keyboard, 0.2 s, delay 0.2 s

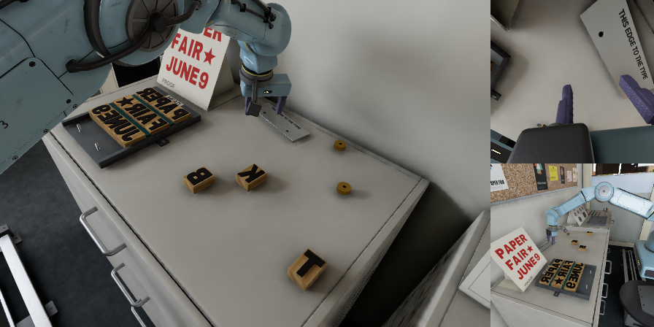R 20 372 600, -9 98 19, 98 5 19, 65. Base. Camera 434, 2 67 74, 100 -2 0

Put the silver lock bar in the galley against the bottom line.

> d14 f5 w4 i1 q4 l1
